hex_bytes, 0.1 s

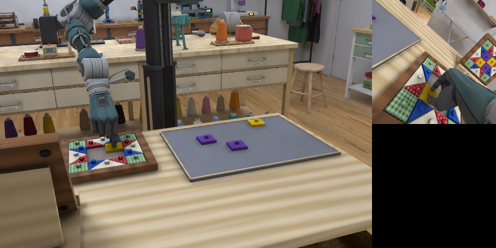R -225 419 944, 2 100 -1, 34 -2 -94, 6, tips 15 32 125, 16 60 126, 6 45 63, -10 43 56, -22 41 51. Base. Camera 458, -1 36 93, 100 2 0

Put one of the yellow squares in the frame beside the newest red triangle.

8018017DD800800800E2C80080080080080080080080080080080080D8047F0824800800800
